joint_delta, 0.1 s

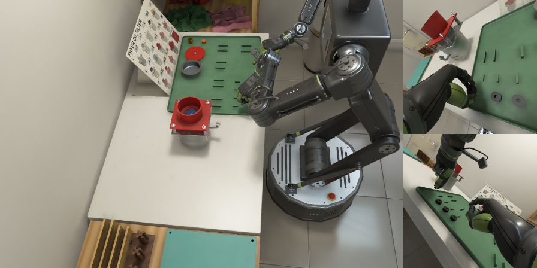R joints -3 75 -62 126 -79 -34 124, 316 -204 825, 49 29 -82, 71 41 57, 0, tips 33 78 94, 29 110 121, 6 40 64, -10 38 59, -22 38 55. L joints 59 10 -97 105 29 -112 129, 378 11 815, 0 0 -100, -81 -58 0, 20, tips 16 -30 124, 24 -64 125, 6 -65 125, -10 -43 56, -22 -42 50. Torso joints 447. Base. Camera 331 1073 2087, 15 -56 -82, -99 -12 -9

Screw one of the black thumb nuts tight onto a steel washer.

R500501500502502500498500t501500500i500500500m500499500r500500501l500500500 L587513508522628462587485t501485496i499507498m500508496r500501500l500500500 T499 B500500500
